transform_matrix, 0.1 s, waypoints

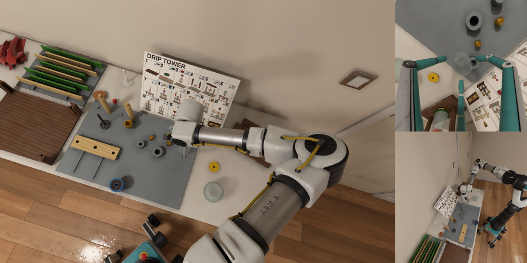R 312 -529 106, 0 0 -100, 66 -75 -1, 82, tips 0 -48 199, 41 24 199, -41 24 199. Base. Camera 124 -294 1001, 20 -33 -92, -69 -72 10
matrix: 0.749 0.663 -0.005 0.312 0.663 -0.749 0.005 -0.529 0.000 -0.007 -1.000 0.106; gripper: 0.082; thumb: 0.000 -0.048 0.199; index: 0.041 0.024 0.199; middle: -0.041 0.024 0.199
base: 0.000 0.000 0.000

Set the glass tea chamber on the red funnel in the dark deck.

matrix: 0.749 0.663 -0.003 0.312 0.663 -0.749 0.004 -0.529 0.001 -0.005 -1.000 0.096; gripper: 0.079; thumb: 0.000 -0.048 0.200; index: 0.041 0.025 0.199; middle: -0.041 0.025 0.199
